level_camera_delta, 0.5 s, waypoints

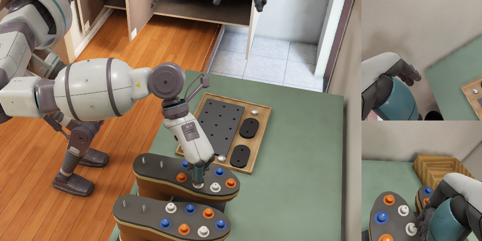R 38 846 698, 0 100 0, 43 0 -90, 0, tips 30 54 100, 26 60 154, 8 54 93. L 188 706 1304, 0 100 0, -97 0 26, 119, tips 22 14 152, 30 -130 154, 6 -130 154. Base. Camera 1052, 0 69 73, 100 0 0

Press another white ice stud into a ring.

R501527500500500499500t501501500i500501500m500500501 L499500500 B500500500
